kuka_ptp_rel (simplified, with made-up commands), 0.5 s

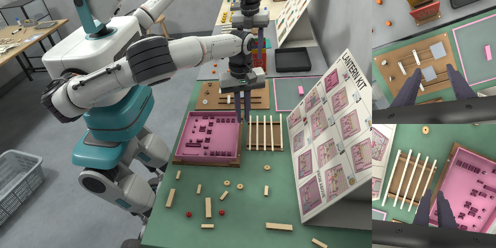R joints 113 9 -117 80 -62 73 -42, 490 -25 88, 0 0 -100, -97 -24 0, 14. L joints 126 43 -125 87 -64 84 -65, 505 288 157, 0 0 -100, 99 -16 0, 58. Torso joints 272. Base. Camera 548 -725 647, -27 74 -62, 96 22 -16

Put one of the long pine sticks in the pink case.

R: PTP_REL {A1 -4.11, A2 -4.42, A3 -2.34, A4 -6.78, A5 0.00, A6 -2.07, A7 8.49}
L: PTP_REL {A1 -4.10, A2 0.90, A3 -0.19, A4 -1.64, A5 -2.52, A6 -2.33, A7 10.59}
